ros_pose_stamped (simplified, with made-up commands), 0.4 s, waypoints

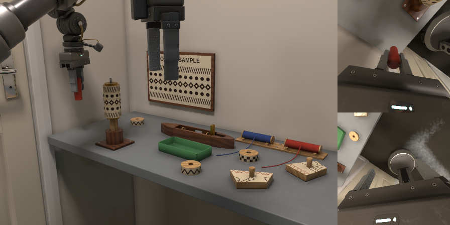R 452 62 300, 0 0 -100, 0 -100 0, 110. L 299 683 170, 0 0 -100, -51 -86 0, 28. Base. Camera 330 -474 366, 23 94 -25, 97 -24 -2
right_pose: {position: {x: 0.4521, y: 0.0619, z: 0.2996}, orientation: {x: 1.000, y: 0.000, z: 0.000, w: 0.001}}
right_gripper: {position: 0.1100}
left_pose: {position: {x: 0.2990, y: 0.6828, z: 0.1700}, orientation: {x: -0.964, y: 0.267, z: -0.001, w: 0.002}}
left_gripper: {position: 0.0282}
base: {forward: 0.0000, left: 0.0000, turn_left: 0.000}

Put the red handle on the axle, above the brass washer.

right_pose: {position: {x: 0.4525, y: 0.0613, z: 0.2996}, orientation: {x: 1.000, y: 0.000, z: 0.000, w: 0.000}}
left_pose: {position: {x: 0.3548, y: 0.6135, z: 0.2461}, orientation: {x: -1.000, y: 0.025, z: 0.001, w: -0.001}}
left_gripper: {position: 0.0000}
